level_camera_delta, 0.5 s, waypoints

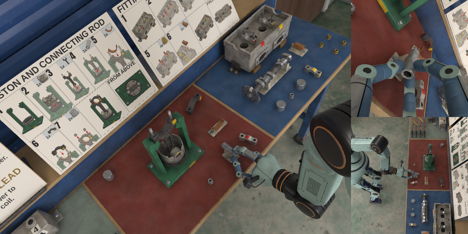R 56 825 378, -67 31 68, 51 -47 72, 14, tips 0 -17 146, 14 8 145, -11 6 146. Base. Camera 863, -14 83 54, 99 17 0

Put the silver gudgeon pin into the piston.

R431463466505501505487t500523487i472485479m526484479
